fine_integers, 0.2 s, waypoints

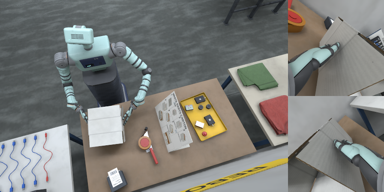R 482 -96 154, 21 97 -10, 88 -23 -42, 37, tips 51 78 71, 29 123 78, 4 132 81. L 522 127 154, -13 -99 -11, -90 7 42, 38, tips 57 -76 71, 29 -122 79, 4 -131 83. Base. Camera 1024 243 1480, -42 8 -90, 22 97 -2
48193,-9580,15364,-15917,-7927,-9941,3687,5144,7810,7128,2925,12268,7828,404,13246,8111,52160,12668,15368,14022,-10253,7428,3805,5684,-7560,7088,2870,-12188,7947,446,-13062,8349,0,0,0

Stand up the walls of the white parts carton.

48159,-9533,18660,-16012,-7148,-8146,4344,5440,7001,7809,2867,12277,7880,496,13173,8211,51211,11884,18536,14685,-9144,6150,4372,5880,-6809,7793,2961,-12147,7985,510,-12860,8598,-9,12,1
